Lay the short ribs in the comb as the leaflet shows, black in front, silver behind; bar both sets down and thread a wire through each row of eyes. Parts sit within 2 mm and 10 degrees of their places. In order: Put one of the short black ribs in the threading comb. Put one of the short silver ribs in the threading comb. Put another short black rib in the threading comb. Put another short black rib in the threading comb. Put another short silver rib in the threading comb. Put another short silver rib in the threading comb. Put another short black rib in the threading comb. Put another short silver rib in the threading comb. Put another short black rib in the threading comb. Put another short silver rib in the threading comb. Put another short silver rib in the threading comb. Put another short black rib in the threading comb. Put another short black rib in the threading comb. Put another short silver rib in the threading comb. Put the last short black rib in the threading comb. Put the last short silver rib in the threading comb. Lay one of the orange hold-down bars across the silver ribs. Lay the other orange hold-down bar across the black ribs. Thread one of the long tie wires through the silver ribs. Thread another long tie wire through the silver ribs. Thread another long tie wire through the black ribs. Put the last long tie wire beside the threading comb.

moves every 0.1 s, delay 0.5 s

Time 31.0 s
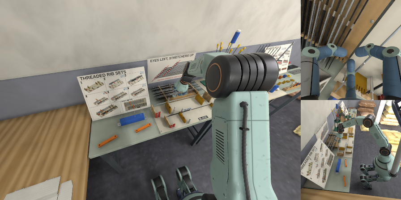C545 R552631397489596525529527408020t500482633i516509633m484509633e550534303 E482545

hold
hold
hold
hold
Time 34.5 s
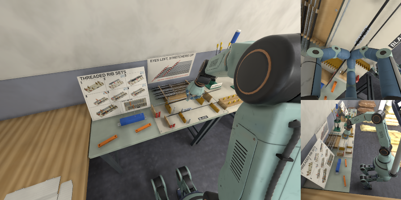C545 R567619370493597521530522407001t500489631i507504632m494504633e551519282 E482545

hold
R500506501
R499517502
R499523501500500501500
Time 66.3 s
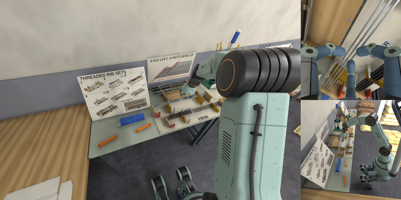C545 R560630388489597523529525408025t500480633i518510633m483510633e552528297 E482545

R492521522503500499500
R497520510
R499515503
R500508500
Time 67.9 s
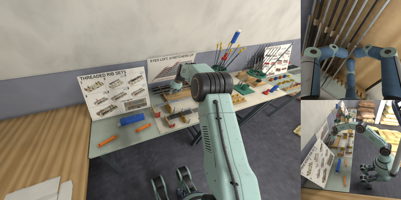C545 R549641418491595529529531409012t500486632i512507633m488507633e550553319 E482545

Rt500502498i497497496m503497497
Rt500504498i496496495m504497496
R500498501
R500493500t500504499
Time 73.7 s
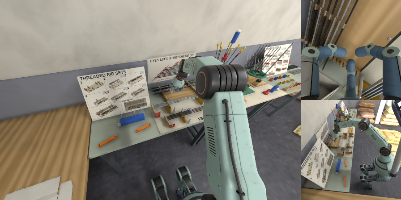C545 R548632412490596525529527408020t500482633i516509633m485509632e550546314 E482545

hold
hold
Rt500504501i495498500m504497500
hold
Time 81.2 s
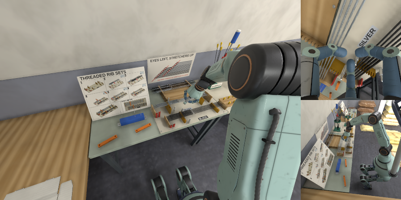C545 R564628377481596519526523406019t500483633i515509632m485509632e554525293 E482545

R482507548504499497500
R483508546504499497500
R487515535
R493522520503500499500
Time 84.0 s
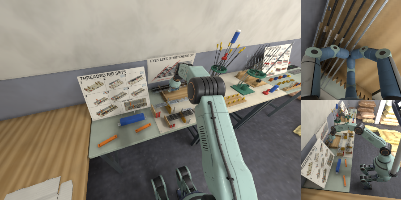C545 R547642424491595529530530409004t500487632i507505634m493505634e550560322 E482545

R501473496
R503467492
R506465483
R509466472
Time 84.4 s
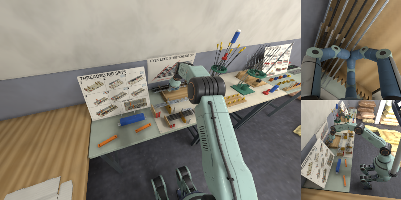C545 R547640424491595529530530409002t500489631i506505633m493504632e550560322 E482545

R509473462498500500500
R507484456496500499500
R506493452494500498500
R505497450494500498500
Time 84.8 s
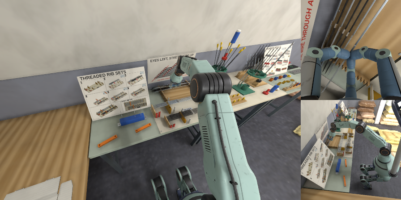C545 R548627422491595529530530410001t500489631i506504633m493504632e550554319 E482545

R502501452495500499500
R498505454
R495509457
R493510460498500500500
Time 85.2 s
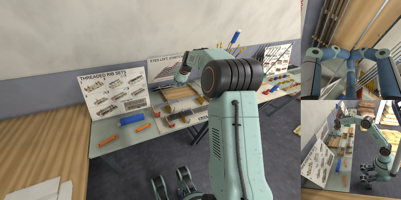C545 R551618404492596526530528409001t500489631i506504633m493504632e550537306 E482545

R494508469
R497504485
hold
hold
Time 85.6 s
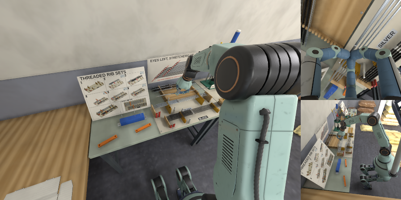C545 R552619384493597522530523407001t500489631i506504633m493504632e548525293 E482545

R500500500
R500506500
R499517501500501500500
R499523501500501501500
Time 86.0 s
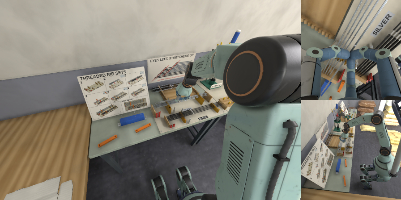C545 R550621374493598521530522407001t500489631i506504633m493504632e547520284 E482545

R500521500499501502500
R501515499499500504500
R501512499498500505500
R501508500499500505500
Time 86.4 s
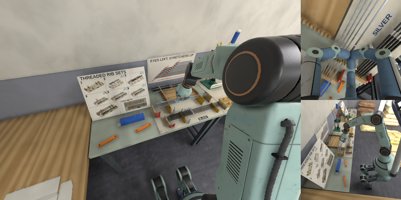C545 R550623374493598521530522407001t500489631i506504633m493504632e547520285 E482545

R500504500
hold
hold
hold
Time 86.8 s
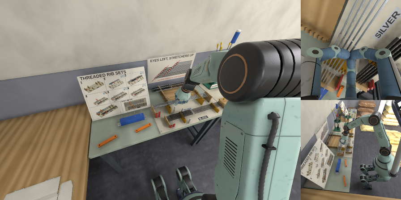C545 R550631374489598519528522407001t500489631i506504633m493504632e548523289 E482545

Ri497498497m503498497
Rt500498501i502501499m499500499
Rt500495501i508504500m493503500
Rt500493501i509505500m492504500
Rt500494501i510505501m491505500
Rt500497501i505503501m495503501
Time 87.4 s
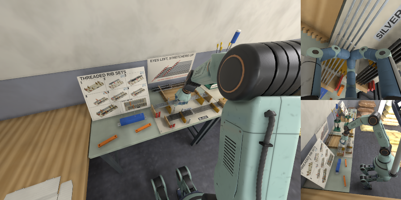C545 R549633374486597519528522406001t500489631i506504632m493504633e549524291 E482545

Rm498501500
hold
R501495497
R503485492i500499500
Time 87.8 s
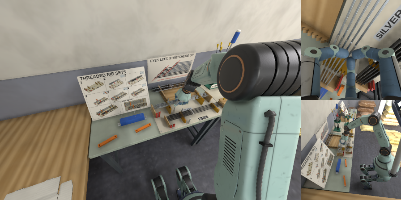C545 R549633374486597519528522406011t500485632i511507632m489506632e549524291 E482545

R501480500
R497483520
R494493539501500499500
R495502548502500498500
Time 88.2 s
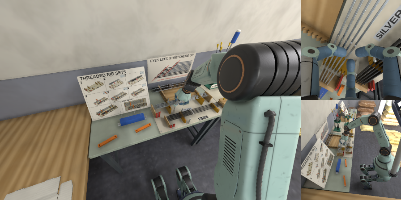C545 R549633374486597519527522406020t500482633i516509633m485508632e549524291 E482545

R496508550503500498500
R497510552504500499500
R497511552504500499500
R497510551504500499500
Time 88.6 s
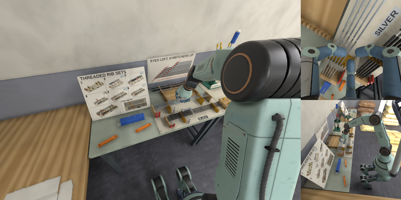C545 R550626376486597519527522406020t500482633i516509633m485509632e549523290 E482545

R496510551504500498500
R496511551505499498500
R497515542
R498521528503500500500
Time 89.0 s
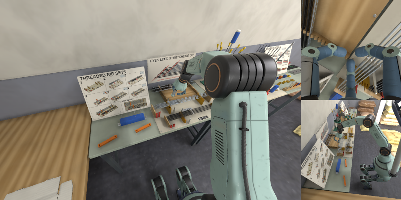C545 R548628397488597522528524407020t500482633i516508633m484509632e549534304 E482545

R499522515
R500518505
R500511501
hold
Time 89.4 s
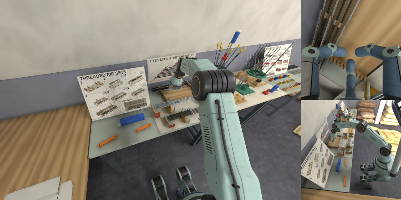C545 R547632419491596526529528408020t500482633i516508633m484509632e549553318 E482545

hold
Rt500504500i495498500m504498500
hold
Rt500504501
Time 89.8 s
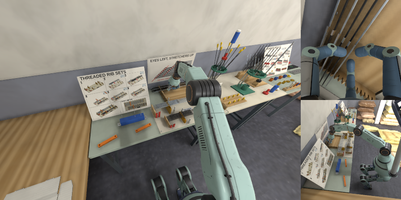C545 R546641427491596528529529409020t500482633i516508633m484509632e550565324 E482545

Rt500503501i495497500m504498500
Rt500503501i496497500m504498500
R500502500t500503501i496497500m504498500
Rt500499500i495497499m504498500
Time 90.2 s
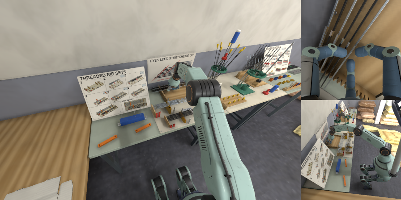C545 R546641427491595529529530409018t500483632i515508633m485508632e550564324 E482545

Rt500498500m504497500
Ri495496499m504497500
Rt500500501i499498498m501499499
Rt500503500i496497497m503498497
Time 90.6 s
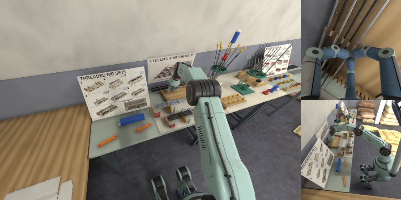C545 R546641427491595529529530409007t500488632i509506633m490506632e550564324 E482545

Rt500504499i495496495m504497496
R500501500
R500496500
R500489500
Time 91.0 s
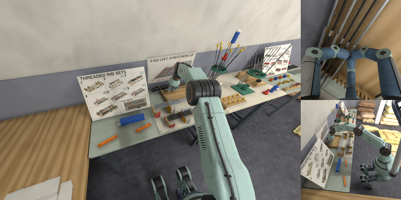C545 R546641427491595529529530409004t500487632i507505634m493505633e550564324 E482545

R500480500
R500473498
R503467492m504497497
R506463484
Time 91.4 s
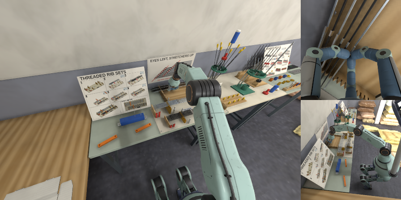C545 R546641427491595529529530409003t500489632i506505633m493505633e550564324 E482545

R509464471
R510470461499500499500
R508481454497500499500
R507492449495500499500
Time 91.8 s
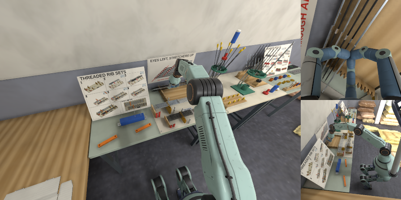C545 R546634427491595529529530409001t500489632i506504633m493504632e550562323 E482545

R506498447494500498500
R505501447494500498500
R501504451
R498507454
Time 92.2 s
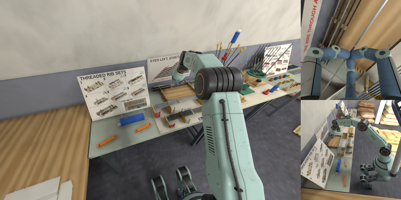C545 R550619415491595529530530409001t500489632i506504633m493504632e550544312 E482545

R495509456498500500500
R495509460
R497506475
hold
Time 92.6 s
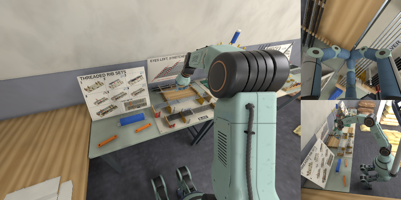C545 R552617393493597523530524408001t500489632i506504633m493504632e549529297 E482545

hold
hold
R500511501
R499522502500501500500
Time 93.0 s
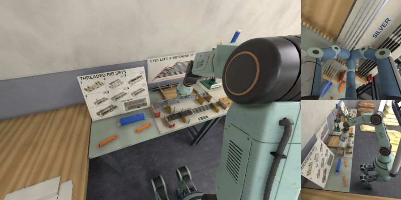C545 R551621374493597521530522407001t500489632i506504633m493504632e547520284 E482545

R499523501499501501500
R500518499499501503500
R501514498499500505500
R501511499499500506500
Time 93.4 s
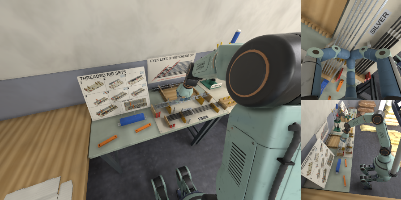C545 R550621371493598521530522407001t500489632i506504633m493504632e547519283 E482545

R501506500499500504500
hold
R500500500
hold
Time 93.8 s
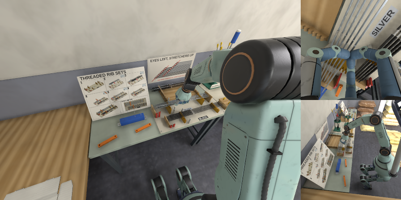C545 R550630372492598520528521406001t500489632i506504633m493504632e547522287 E482545

hold
Rt500500499i499499498m501499498
Rt500496500i505502499m496502499
Rt500494501i509505500m492505500
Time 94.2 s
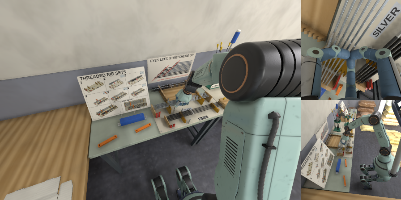C545 R550633371486597518527522406001t500489632i506504632m493504633e549523289 E482545

Rt500493502i510505501m491505501
Rt500496501i509505502m491505501
Ri504502501m492504502
Ri501501500m492504502
R498499498i499500500m492504502
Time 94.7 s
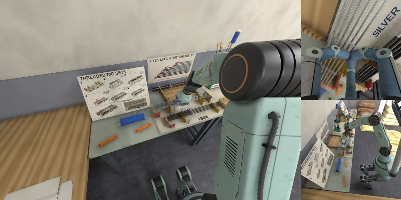C545 R550633371486597518527522406004t500487631i507504631m492505632e549523289 E482545

R500490493m492504503
R501481492m492504503
R498481511501500499500
R494488535501500499500m501499500
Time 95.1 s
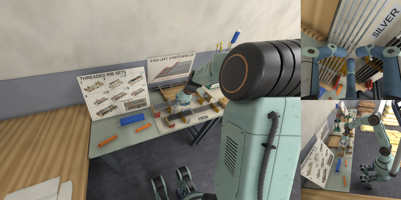C545 R551633372486597518527522406018t500482633i516509633m488507631e549523289 E482545

R493499550502500499500m504498499
R494506553503500499500m505497499
R495509553504500499500
R495510554504500498500
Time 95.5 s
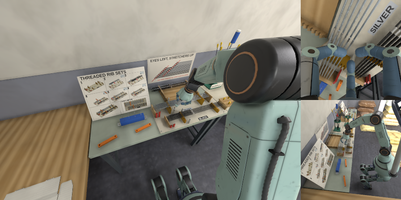C545 R551627371486597519527522406023t500482633i516509633m481511633e549521287 E482545

R495510554504500498500
R495510555504500499500
R495510554504499499500
R496512552504499499500
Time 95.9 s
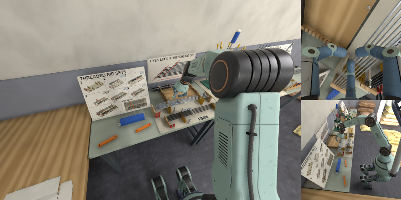C545 R548627391488597521528524407021t500482633i516509633m484509633e549529298 E482545

R497518539503500499500
R498523525503500499500
R499521513
R500515505
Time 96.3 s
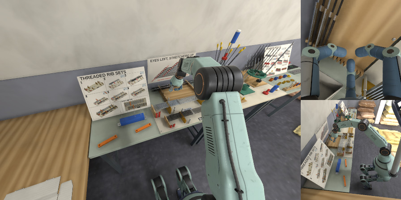C545 R546631415490596525529527408020t500482633i516509633m485509633e549546313 E482545

R500508501
hold
hold
Rt500503501i495497500m504498500
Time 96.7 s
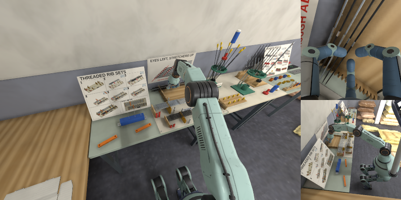C545 R545639429491596528530529409020t500482633i516509633m485509633e549567325 E482545

hold
Rt500503501m504498500
Rt500503501i495497500m505497500
Rt500503501i495497500
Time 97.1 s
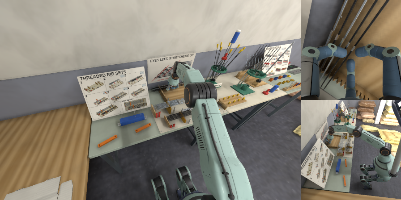C545 R545641430491595529530530409019t500483632i516509633m485509633e549570326 E482545

Rt500504501m505497500
Rt500504501i495497500m505497500
Rt500499500i496497499
Rt500501499i497497497m502498497
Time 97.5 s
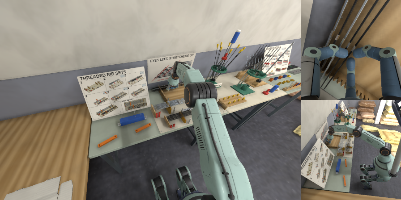C545 R545641430491595529530530410011t500485632i511507633m488507633e549569326 E482545

Rt500503498i495496495m504496495
R499500500
R499494500
R500486500
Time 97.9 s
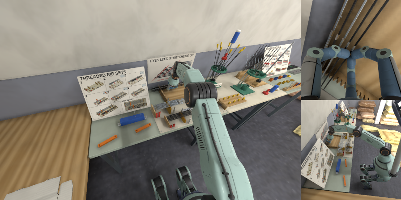C545 R545641430491595529530530409004t500489633i507505634m493505634e549569326 E482545

R500478500
R501472497
R503466491
R507465481
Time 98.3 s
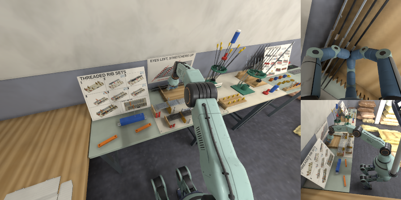C545 R545641430491595529530530409002t500489632i506505633m493504633e549569326 E482545

R510466470
R513473462498500500500
R515484456496500499500
R516494453495500499500
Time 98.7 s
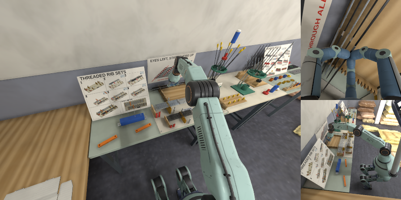C545 R546631429491595529530530409002t500489632i506505633m493504632e549566325 E482545

R516498452495500499500
R516499452496500498500
R517499452496500498500
R518500452
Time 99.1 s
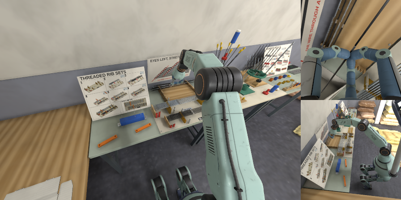C545 R550618415491596528530529409002t500489632i506505633m493504632e550547314 E482545

R518501453
R519501453498500500500
R519500453
R518503454
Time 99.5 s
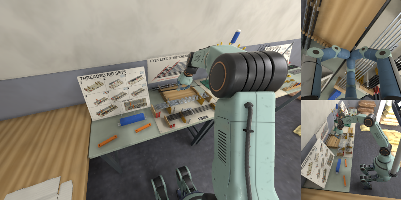C545 R557617394493597523530524408002t500489632i506505633m493504632e551531300 E482545

R517508456
R514517461
R511526470
R507524481
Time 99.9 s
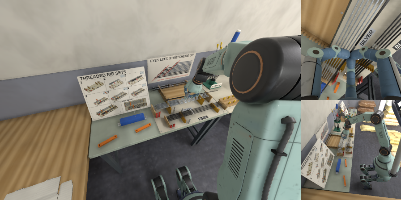C545 R565617373493597521530522407002t500489632i506504633m493504632e551521286 E482545

R503514492
hold
R500500500
hold
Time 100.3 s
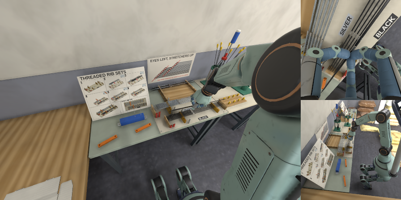C545 R571623355493598521530522407002t500489632i506504633m493504632e550515274 E482545

R499506500
R499517502
R499522502
R500520500499500502500
R500515499499500504500
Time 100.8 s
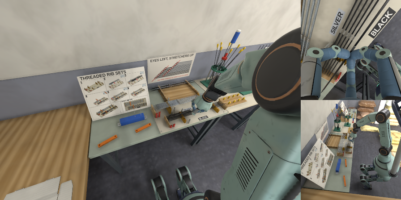C545 R572628352493598520530521407002t500489632i506504633m493504632e550515275 E482545

R501512499498500505500
R501508499499500505500
hold
R500501500500500501500
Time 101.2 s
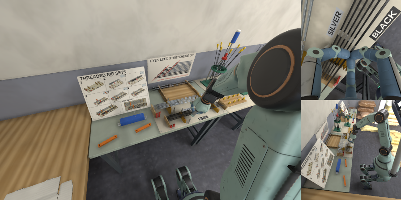C545 R572634352493598520530521407002t500489632i506504633m493504632e551517278 E482545

hold
hold
Rt500501499i498498497m503498497
Rt500498500i502500499m498500499
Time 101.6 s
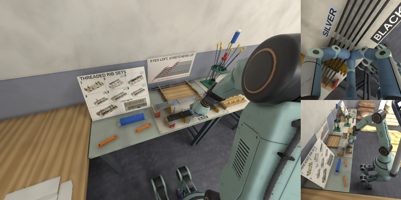C545 R572639352487597518529521407001t500489632i506504633m493504633e554519283 E482545

Rt500494501i508503500m493503500
Rt500494501i509505501m492504500
Rt500495501i510505501m492505501
Rm492504501
Ri502501500m492504502
